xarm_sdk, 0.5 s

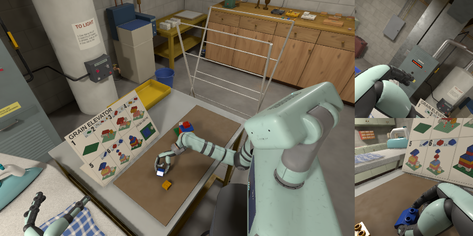R 457 -186 26, 2 77 -63, 100 -3 0, 17, tips 13 18 105, 13 58 105, 5 37 61. L 508 207 495, 17 -98 -13, -98 -18 3, 81, tips 13 10 103, 18 -89 104, 3 -89 105. Base. Camera 228 336 893, 19 -71 -68, -97 -24 -1
right.set_servo_cartesian([456.8, -186.3, 26.2, 179.8, -50.7, 88.5])
right.set_gripper_position(174)
right.move_thumb(12.8, 18.1, 104.6)
right.move_index(13.0, 58.0, 105.2)
right.move_middle(5.1, 36.6, 61.1)
left.set_servo_cartesian([508.2, 206.8, 494.9, 168.0, -82.4, -67.9])
left.set_gripper_position(850)
left.move_thumb(12.7, 10.3, 103.3)
left.move_index(17.8, -89.0, 104.3)
left.move_middle(3.4, -89.5, 105.3)
base.move(0.0, 0.0, 0.0)

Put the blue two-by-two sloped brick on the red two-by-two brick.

right.set_servo_cartesian([466.1, -202.8, 86.8, 179.8, -50.6, 69.1])
right.set_gripper_position(9)
right.move_thumb(13.9, 33.3, 101.5)
right.move_index(14.9, 45.1, 102.1)
right.move_middle(5.2, 36.6, 57.0)
left.set_servo_cartesian([508.2, 206.7, 495.0, 167.7, -82.3, -67.7])
base.move(0.1, 0.0, 0.0)
